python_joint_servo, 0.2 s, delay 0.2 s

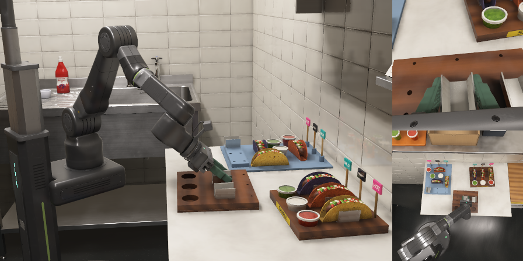R joints 87 50 63 55 46 -83, 186 -691 53, 61 -45 -65, -60 -80 -1, 44. Torso joints 418. Base. Camera -702 -1663 561, 60 75 -27, 78 -63 -2
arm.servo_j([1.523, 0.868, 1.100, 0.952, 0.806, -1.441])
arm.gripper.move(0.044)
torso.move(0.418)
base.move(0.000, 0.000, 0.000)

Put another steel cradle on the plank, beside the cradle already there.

arm.servo_j([1.524, 0.878, 1.101, 0.960, 0.801, -1.455])
arm.gripper.move(0.062)
